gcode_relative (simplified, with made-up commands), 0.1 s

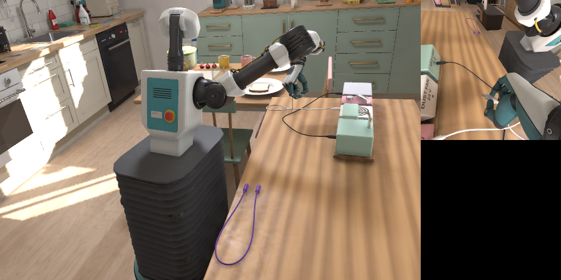R 347 -437 894, -11 -42 -90, -83 53 -15, 0, tips 18 36 106, 19 56 108, 7 45 63, -10 43 56, -22 41 51. Base. Camera -1017 -741 1468, 77 43 -47, 44 -89 -10

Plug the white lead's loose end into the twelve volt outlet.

G91 G1 X0.0 Y0.0 Z0.0 A0.0 B0.0 C0.0 S0.5
M100 (base) 6.7 -4.6 1.6
